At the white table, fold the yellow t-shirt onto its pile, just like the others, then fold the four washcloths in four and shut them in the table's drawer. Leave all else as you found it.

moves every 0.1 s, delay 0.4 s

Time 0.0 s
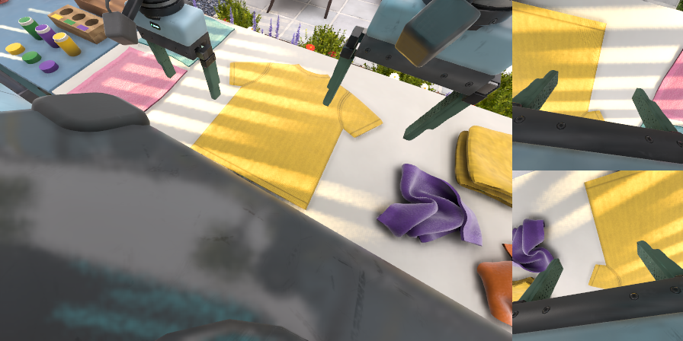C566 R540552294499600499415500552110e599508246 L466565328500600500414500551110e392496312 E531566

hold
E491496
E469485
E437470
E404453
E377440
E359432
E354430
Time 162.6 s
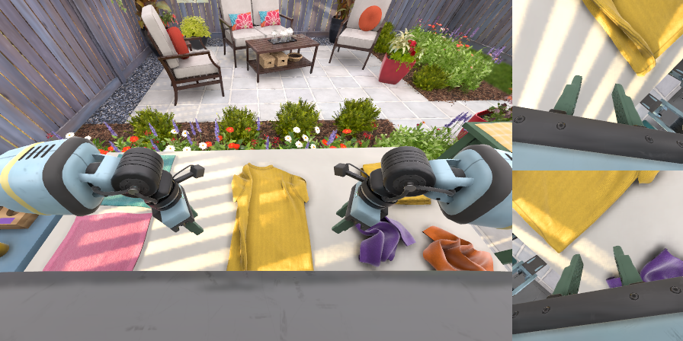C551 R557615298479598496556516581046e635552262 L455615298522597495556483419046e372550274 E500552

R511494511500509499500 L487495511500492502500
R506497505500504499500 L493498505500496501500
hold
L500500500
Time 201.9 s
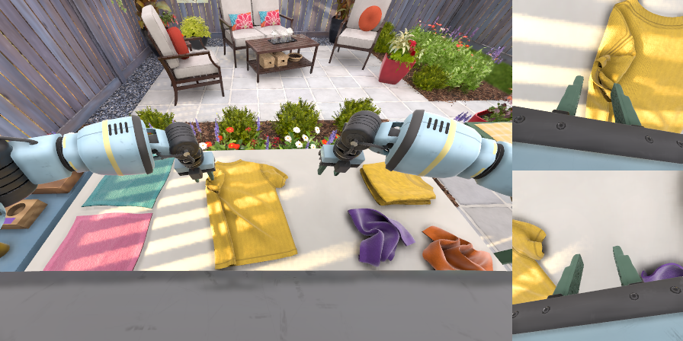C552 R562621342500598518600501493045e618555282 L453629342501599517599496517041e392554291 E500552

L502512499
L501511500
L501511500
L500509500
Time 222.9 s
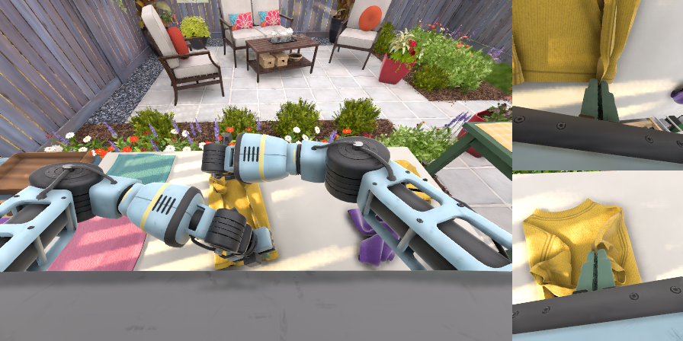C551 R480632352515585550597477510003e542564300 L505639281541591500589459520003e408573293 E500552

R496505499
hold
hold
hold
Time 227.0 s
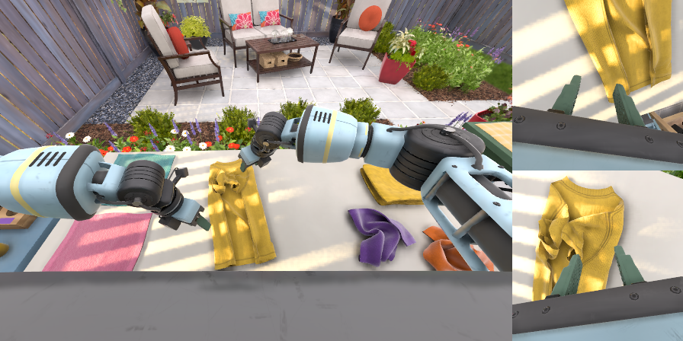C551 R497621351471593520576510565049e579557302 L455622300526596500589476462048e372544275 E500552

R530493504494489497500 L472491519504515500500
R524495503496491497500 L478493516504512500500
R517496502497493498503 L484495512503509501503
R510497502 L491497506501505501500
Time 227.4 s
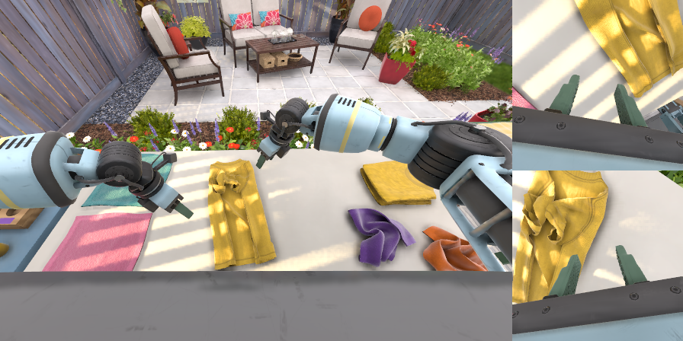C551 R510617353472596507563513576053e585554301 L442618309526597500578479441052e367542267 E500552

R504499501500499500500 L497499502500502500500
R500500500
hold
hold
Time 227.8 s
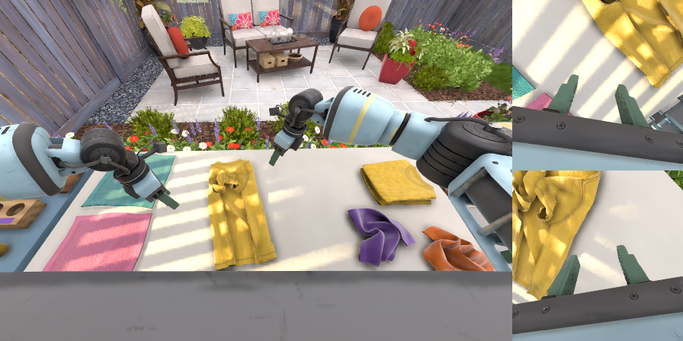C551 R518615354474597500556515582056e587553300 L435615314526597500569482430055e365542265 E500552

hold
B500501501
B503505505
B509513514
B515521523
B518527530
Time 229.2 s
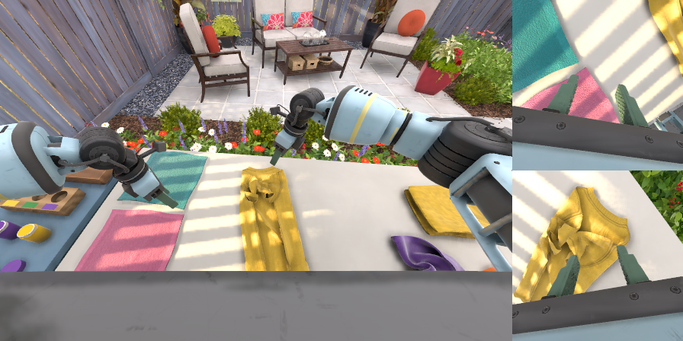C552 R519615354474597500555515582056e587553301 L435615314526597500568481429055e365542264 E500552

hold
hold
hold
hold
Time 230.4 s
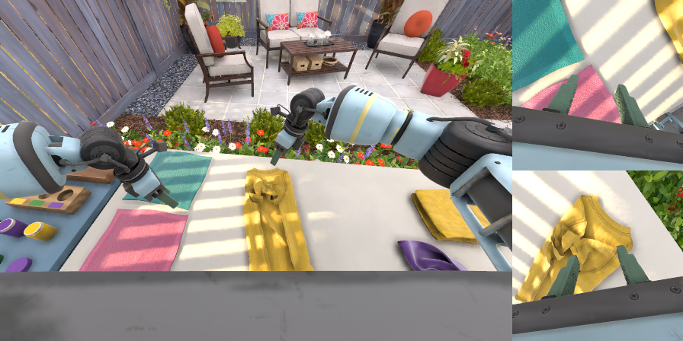C551 R520615354474596500553514583056e590554300 L438615316527596500566482427055e368542269 E500552

R515503500503488503500 L540503525504513498500e533502529
R512504500503489502500 L537504525504513497500e532505525
R509505501502488502500 L536505524504513497500
R507505502502488502500 L533505524505512497500
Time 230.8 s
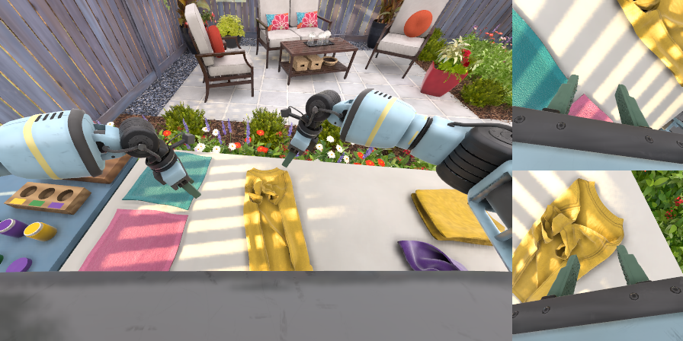C551 R529616353470596499538512592056e598555296 L455616326529596500553484416055e381543284 E500552

R505506502503489502500 L531505523505512497500
R503507503503489502500 L529506523505512498500
R502507503503488502500 L528507523505512498500
R501509504503488502500 L526509522504512498500
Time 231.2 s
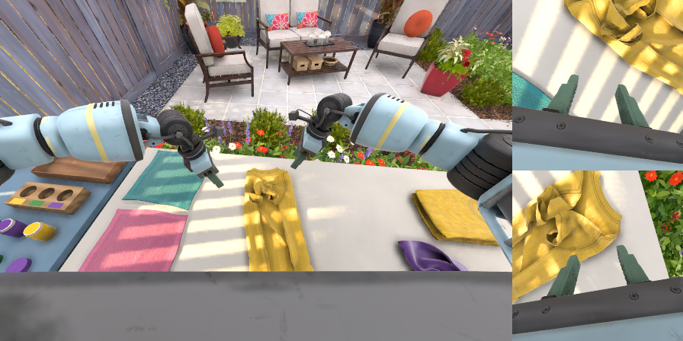C551 R534617353467594497521510597056e600557294 L471617337533594500534488407055e395546294 E500552

R500511505502490502500 L523510521503510498500
R497514506501493502500 L521513521502508498500
R488522510499496501500 L519522520500504499500
R480530513498499500500 L517530519499501500500
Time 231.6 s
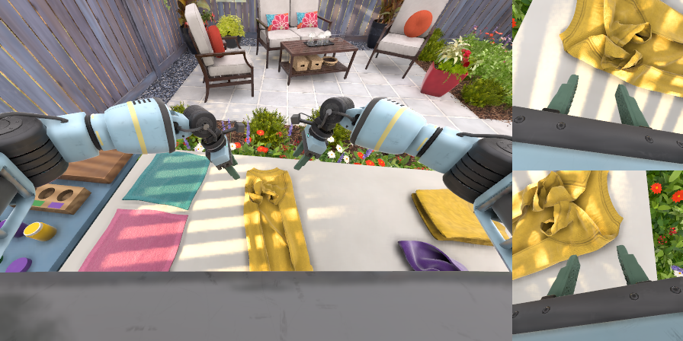C551 R536621354464593496503506600056e599559294 L484620347536593500516493402055e409551299 E500552

R480529512 L512530515499500500500
R485523510499500500500 L507522511499500499500
R492512506 L504511505
L501504501
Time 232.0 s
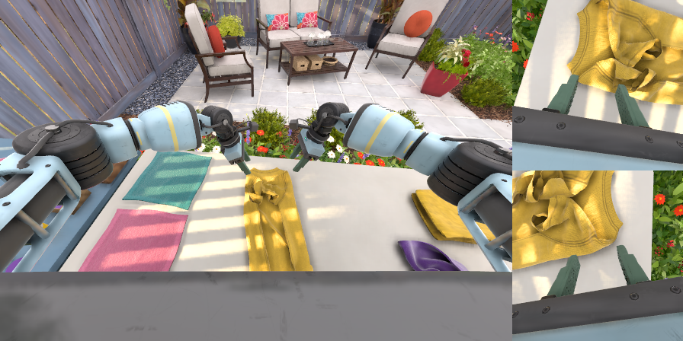C551 R532629358463592492493506600056e589564298 L492628356537593497506494400055e425559302 E500552

hold
hold
R500502499 L499503499
R501505498 L498505499
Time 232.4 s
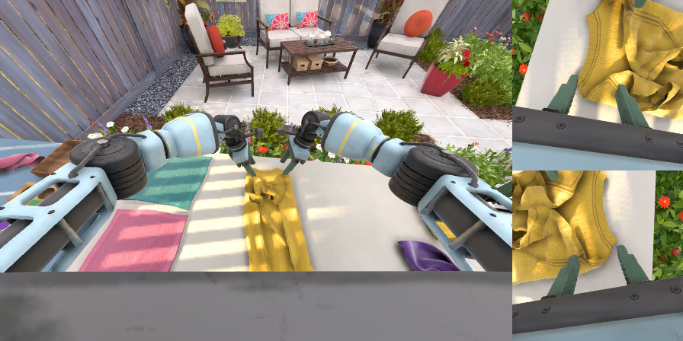C552 R527637361463592491493507600056e581567299 L496636360538592495506493400055e432564301 E500552

R502508497 L498508498
R502509497 L497509498
R502510497 L498509498
R501509498 L499508499
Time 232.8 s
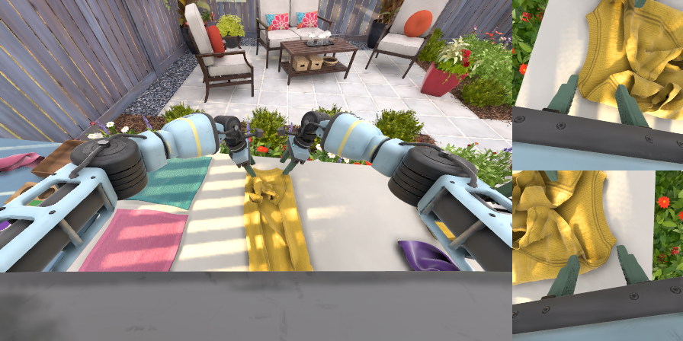C551 R527637361463592491493507600056e581568299 L495637359538592496506493400055e432564301 E500552

R500508500 L500508499
R500507500 L500507500
R500506500 L500506501
R500506500 L501505500
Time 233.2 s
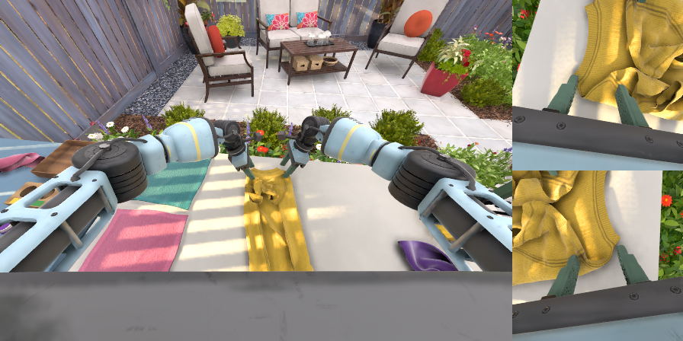C551 R528641359463592491493507600056e581570298 L494640359538592496506493400055e432567301 E500552

R499505500 L501504500
L500505499
R500503500
hold
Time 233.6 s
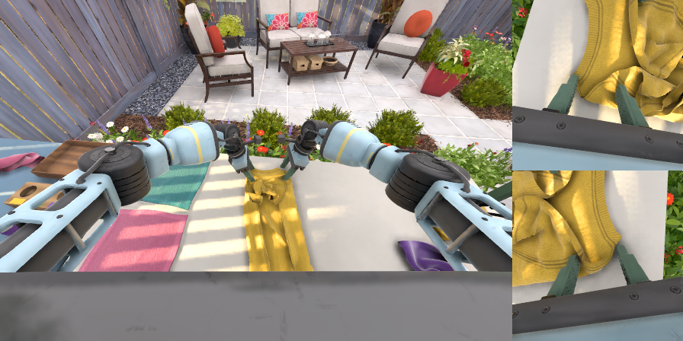C551 R528644359463592491493507600056e580571298 L494643359538592496506493400055e433568301 E500552

hold
R500503499500500500496 L500505498499500501496
R500503497 L500505496
R500503495499500500496 L500505494
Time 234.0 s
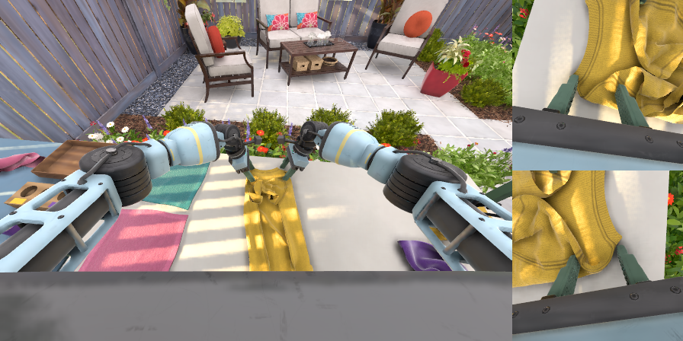C551 R528645360463592491493507600055e580571298 L494643359538592497506494400055e433568301 E500552

R500503495499500500496 L500505493499500500496
R500503495 L500505494
R500503496500500499496 L500505495499500500496
R500503496 L500505495
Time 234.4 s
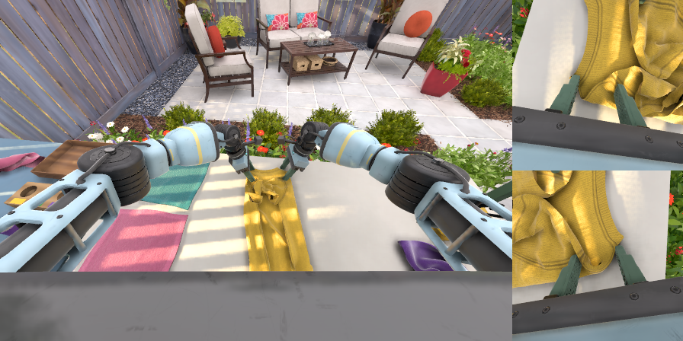C551 R528645359463592491494507600051e581572298 L494643358538592497506494400051e432568301 E500552

R501503497500500500496 L500505495499500500496
R501503496 L500505495
R501504497500500500496 L500505495499500501496
R501504497 L500505495
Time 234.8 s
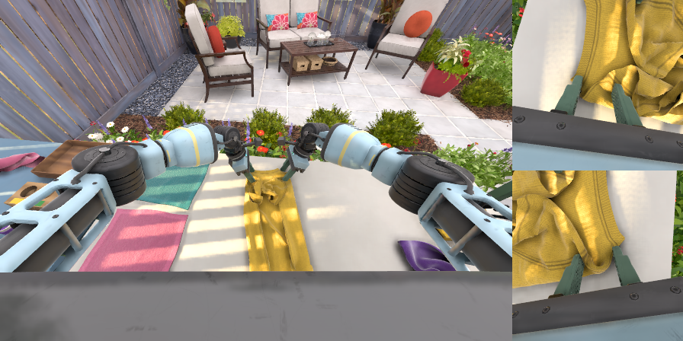C551 R528645357463593491494507600043e583571297 L494643357538592497507494400044e429568301 E500552

R501504497500500500496 L500505496499501500496
R501504496 L499505496
R501504496500500499496 L499505496499500501496
R501504495 L500505494
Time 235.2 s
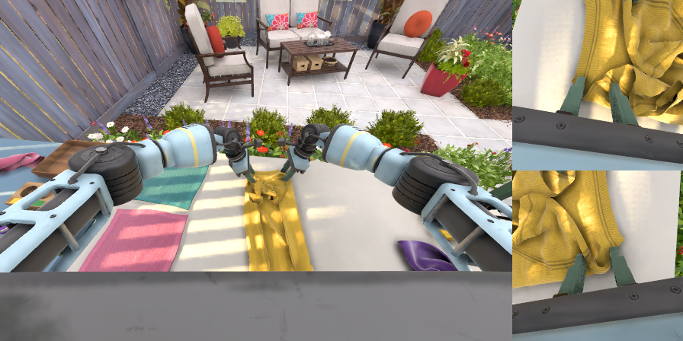C551 R528645356463592491494507600035e584572297 L495643355538592497507494400036e428567301 E500552

R501504495500500500496 L500505494500500501496
R501504496 L500505495
R500504497500500500496 L500505497499500500496
hold
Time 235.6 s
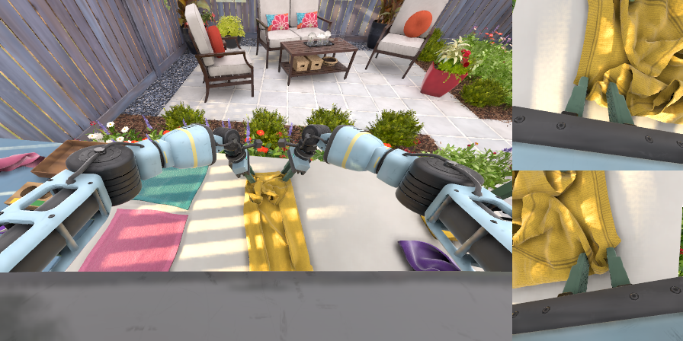C551 R528644355463593491494507600027e586571296 L495643354538592496507493400028e427567301 E500552

R500504500499500499496 L499505499500500500496
hold
R500504500500500500496 L499505500500500501496
R501504500
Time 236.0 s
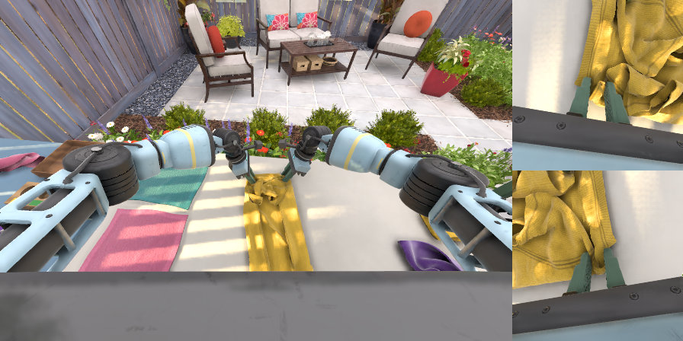C551 R528644354463592492494506600019e588572296 L495643353538592496507493400021e427567301 E500552

R501504501500500500496 L499505501500500500496
hold
R501504501500500499497 L499505501500500501496
hold
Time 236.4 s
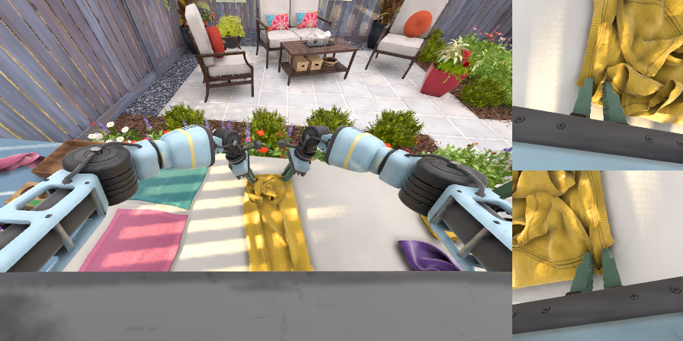C551 R528644354463592491494507600014e587572296 L495643353538592496507493400016e426567301 E500552

R501504500501500500497 L499505500500500501497
hold
hold
hold
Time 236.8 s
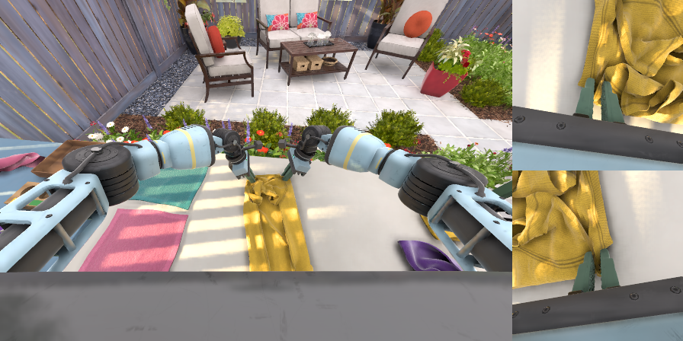C551 R528644354463592491494507600010e587572296 L495643353538592496506493400011e427567301 E500552

L499505500500500500497
hold
R500505500499500499497
R501505500499500499505
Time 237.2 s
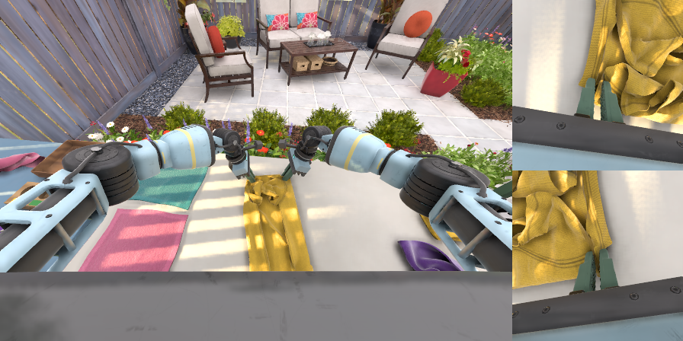C551 R528644354463592492494507600008e588572296 L495643353538592496507493400010e426567301 E500552

R501505501500500500505
R501505501500500500505
hold
hold
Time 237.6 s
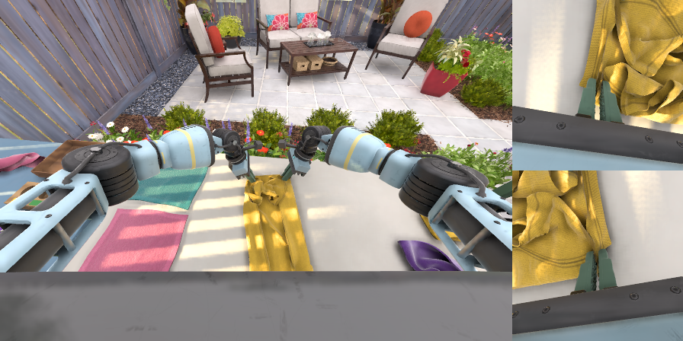C551 R528644354463592491494507600006e587572296 L495643353539592496506493400008e426567301 E500552

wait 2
R501499498 L499500499
R501493496 L499495496
R501486492 L500487492500500501497
R501481488501500500500 L501480489501500500500
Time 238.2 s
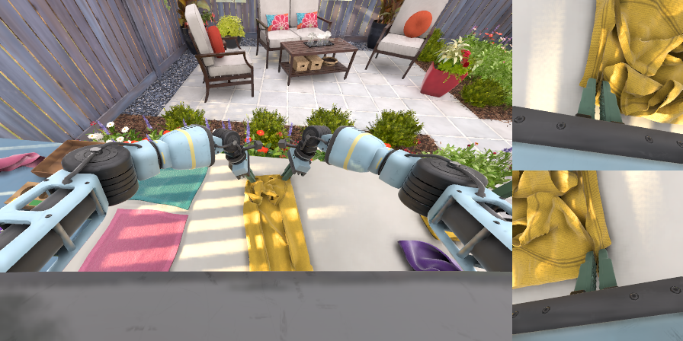C551 R528644354463592491493507600006e587572296 L495643353539592496506493400008e426567301 E500552

R501478487502500500500 L500478487502500500500e484481501
R501479486502500500500 L500479485502500500500
R501480485502500500500 L501480485502500500500
R502481483502500500500e520487494 L501482483502500500505
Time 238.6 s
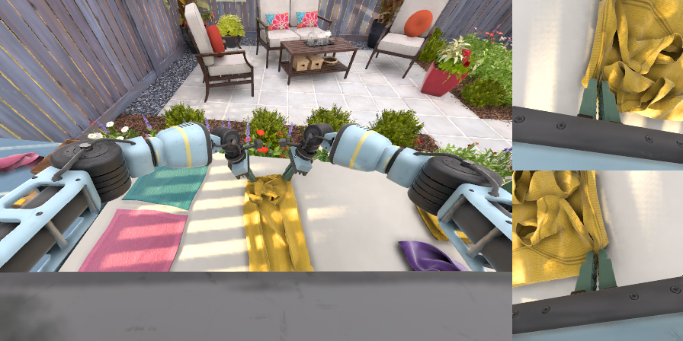C552 R528639350463593492494506600006e593569294 L495638349538592497507494400005e421563300 E500552

R502481482502500500500 L501482482502500500500
R501484481502500501500 L500483481
R501487484 L500486484501500500500
R501491488501500500500 L501491488501501500500
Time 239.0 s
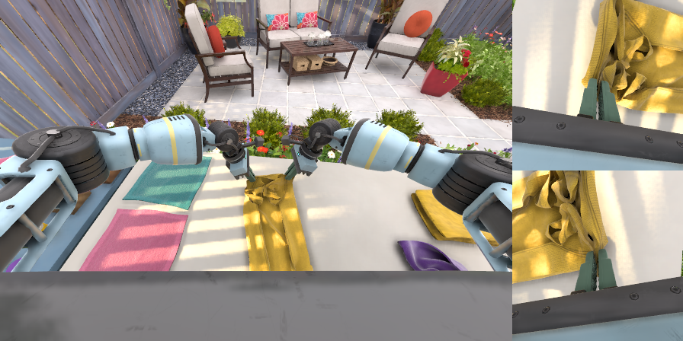C552 R529629344463593495494502600006e602563292 L495629343538593500507497400005e415556300 E500552

R500496493 L501496494
L500499498
hold
hold
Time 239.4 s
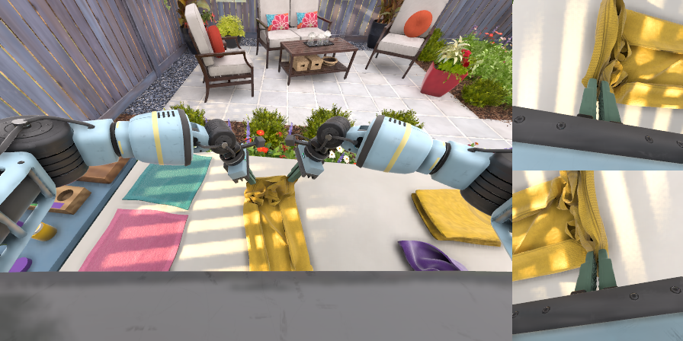C551 R529623337463593498494500600006e608560289 L496623336538593502506500400005e410551300 E500552

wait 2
R501494496 L500494495
R501487491 L501487490
R501480485 L501480484
R502477480 L501477479e492481498
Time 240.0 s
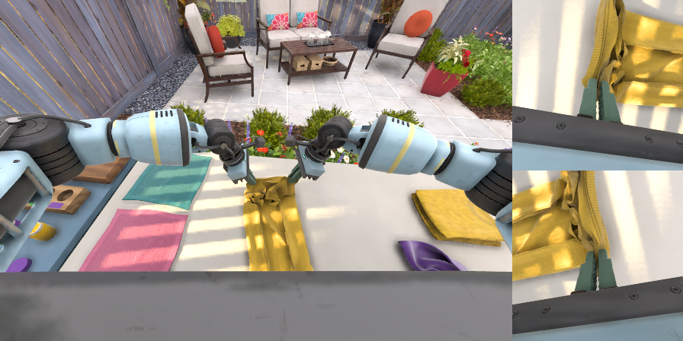C551 R529623336463593498494500600006e608560289 L496622336538593502506500400005e410551300 E500552

R502478478 L501478476
R502481478 L501481476
R502485478 L501485476
R502487478 L501487477
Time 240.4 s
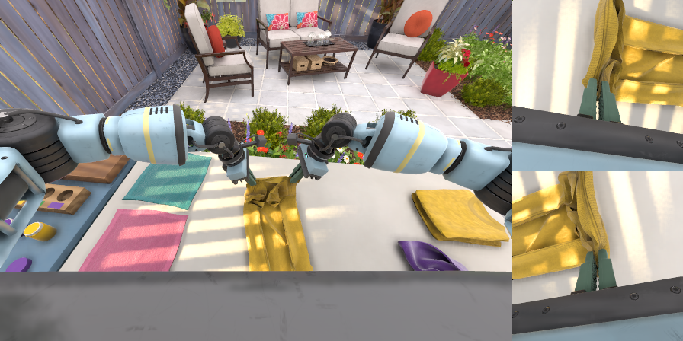C551 R530617331463593498494500600006e612557287 L496616330538593502506500400005e407545299 E500552

R501492477 L502491476
R501495476 L502494476
R502499476e510496491 L501499476501500500500
R502503477501500500500 L501503476
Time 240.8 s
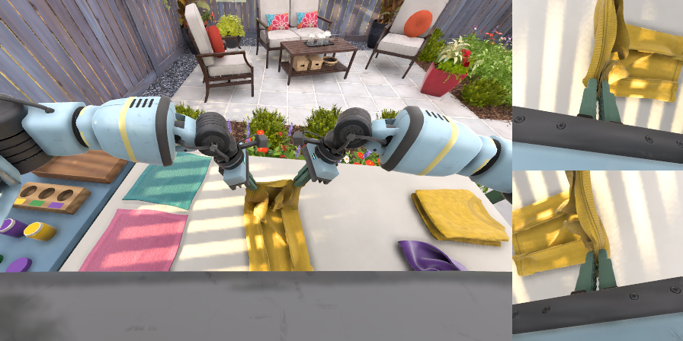C551 R530609322463593498494500600006e617553283 L497608320538593502506500400005e404540298 E500552

R502507476 L502507475501500500500
R502512475501500500500 L502511474501500500500
R502515475 L502514475501500500500e504504502
R502517475501499501500 L502517475501500500500
